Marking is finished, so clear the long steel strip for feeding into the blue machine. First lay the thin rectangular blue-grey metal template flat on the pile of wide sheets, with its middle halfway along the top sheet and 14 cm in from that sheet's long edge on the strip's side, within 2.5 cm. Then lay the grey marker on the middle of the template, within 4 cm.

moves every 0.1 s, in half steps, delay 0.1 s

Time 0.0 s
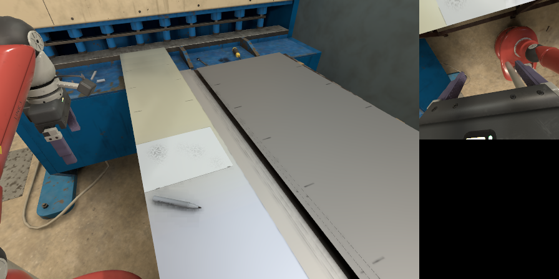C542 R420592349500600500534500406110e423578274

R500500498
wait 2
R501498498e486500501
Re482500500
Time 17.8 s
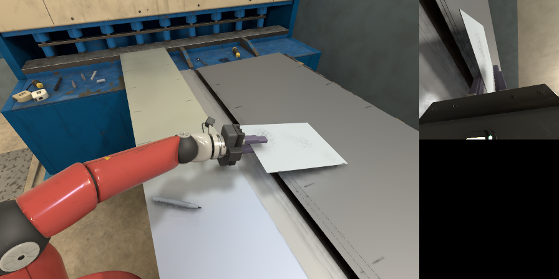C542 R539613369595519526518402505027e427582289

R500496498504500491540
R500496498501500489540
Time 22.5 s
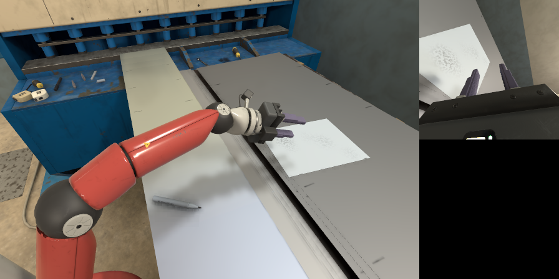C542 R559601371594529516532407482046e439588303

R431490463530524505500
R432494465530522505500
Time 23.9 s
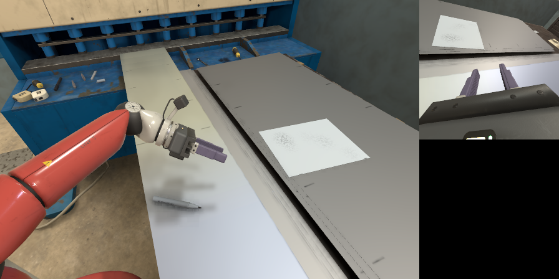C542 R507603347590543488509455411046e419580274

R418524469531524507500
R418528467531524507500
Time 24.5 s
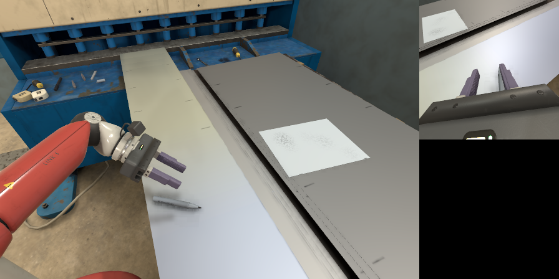C542 R481612337583554482486488402046e417580262

R448524480517514504500
R480508493507506502500
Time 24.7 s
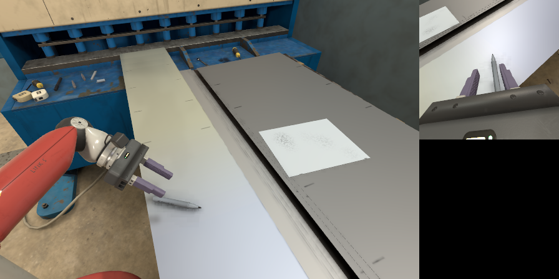C542 R472615334580557481479497402046e416581258

R498502499
hold
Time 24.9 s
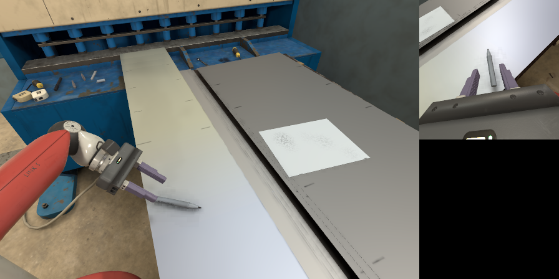C542 R469616333579558481476500403046e416581257

R501504498
R510524498
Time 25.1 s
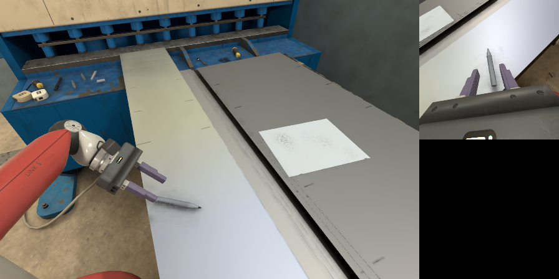C542 R470617333579558481476500403046e416581257

R516546496
R516550496
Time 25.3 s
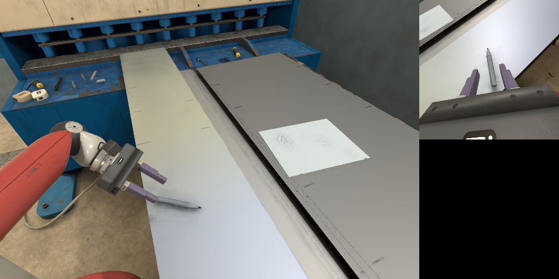C542 R470618333579558481476500403046e416581257

R511540495
R505522497
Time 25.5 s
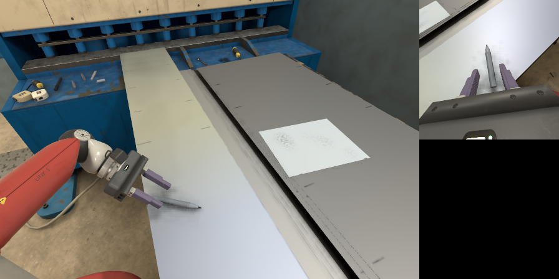C542 R472624333579558481476500403046e416581258

R501506498500502502500
hold
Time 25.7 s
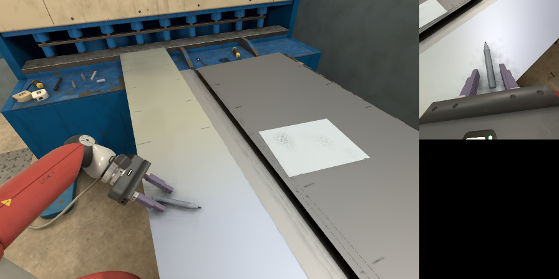C542 R473627332579558481476500403046e416581258

R501500498500500500460
R501500498500500500460
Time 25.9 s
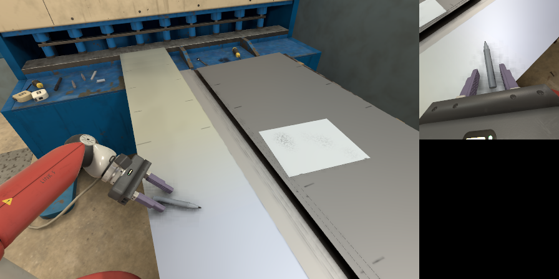C542 R473627332578559480475500403046e416580258

R500500498500500500460
R500500500500500500469
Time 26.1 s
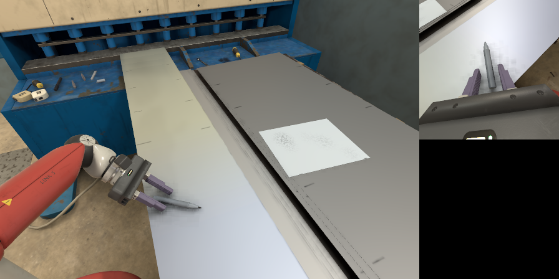C542 R473627332578559480476500403032e416581258

hold
hold
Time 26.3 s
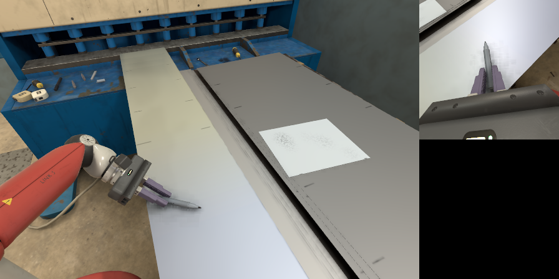C542 R473627332579559480476500403015e416580258

R501496498
R507478496
R515458494
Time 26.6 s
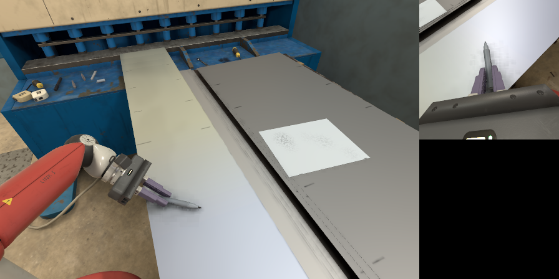C542 R473627332579559480476500403015e416581258

R517446494
R517448494
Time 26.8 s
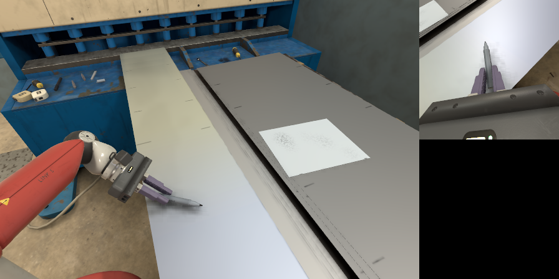C542 R474623332578559480476500403015e416581258

R511466495
hold
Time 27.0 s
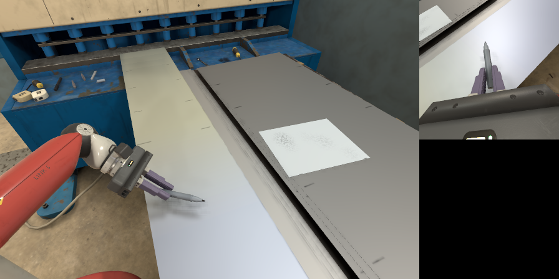C542 R476617332578559480476500403015e415581257

hold
hold
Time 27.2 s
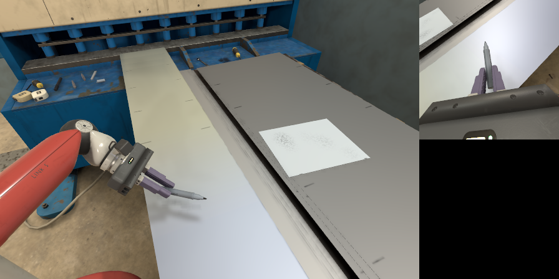C542 R476616331578559480476500403015e415581257

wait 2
R502500500
hold
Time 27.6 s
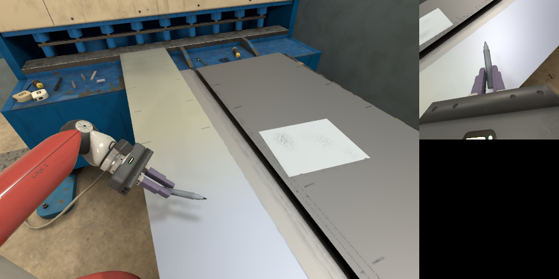C542 R476616331578559480476500403015e415581257

hold
R500500498
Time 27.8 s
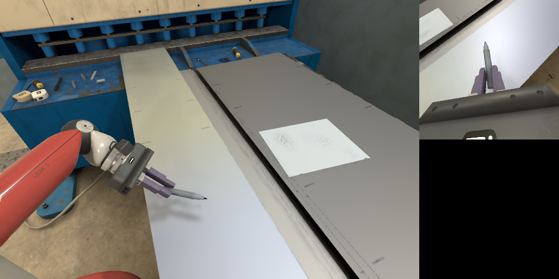C542 R477616332578559480476500403015e415581257

Re508500498
hold
hold
